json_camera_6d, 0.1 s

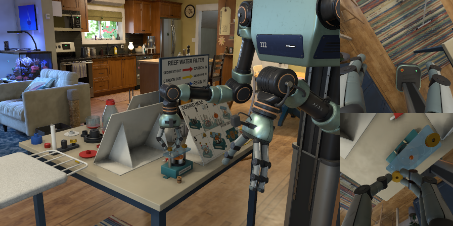R 0 143 1275, 0 97 25, 99 -3 14, 15, tips 0 -17 145, 12 15 146, -12 16 147. L 175 144 748, -33 93 13, -31 -24 92, 126, tips 0 75 145, 12 -74 147, -12 -74 147. Base. Camera 1386, 1 -97 -25
{"right": {"position": [0.000, 0.143, 1.275], "rotation": [-0.149, -0.245, 0.958, 0.989, -0.035, 0.144], "gripper": 0.015, "thumb": [0.000, -0.017, 0.145], "index": [0.012, 0.015, 0.146], "middle": [-0.012, 0.016, 0.147]}, "left": {"position": [0.175, 0.144, 0.748], "rotation": [-0.891, -0.266, -0.368, -0.309, -0.241, 0.920], "gripper": 0.126, "thumb": [0.000, 0.075, 0.145], "index": [0.012, -0.074, 0.147], "middle": [-0.012, -0.074, 0.147]}, "base": [0.000, 0.000, 0.000]}

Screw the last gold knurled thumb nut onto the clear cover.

{"right": {"position": [0.000, 0.143, 1.275], "rotation": [-0.155, -0.245, 0.957, 0.988, -0.033, 0.151], "gripper": 0.000, "thumb": [0.000, -0.007, 0.142], "index": [0.012, 0.009, 0.144], "middle": [-0.012, 0.005, 0.143]}, "left": {"position": [0.175, 0.144, 0.748], "rotation": [-0.891, -0.265, -0.368, -0.309, -0.241, 0.920], "gripper": 0.126, "thumb": [0.000, 0.075, 0.145], "index": [0.012, -0.074, 0.147], "middle": [-0.012, -0.074, 0.147]}, "base": [0.000, 0.000, 0.000]}
